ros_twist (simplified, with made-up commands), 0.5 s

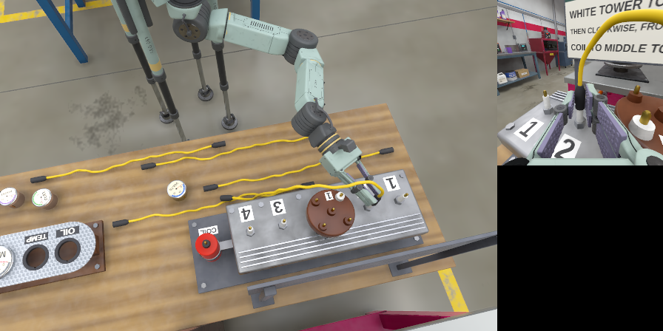R 992 56 211, 99 4 -13, 4 -100 0, 17. Base. Camera 1036 -333 1022, -32 21 -92, 57 82 -1

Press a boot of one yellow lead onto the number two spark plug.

twist: {linear: {x: -0.002, y: 0.001, z: 0.031}, angular: {x: 0.01, y: 0.00, z: 0.00}}
gripper: {position: 0.028}
cmd_vel: {linear: {x: 0.000, y: 0.000}, angular: {z: 0.000}}
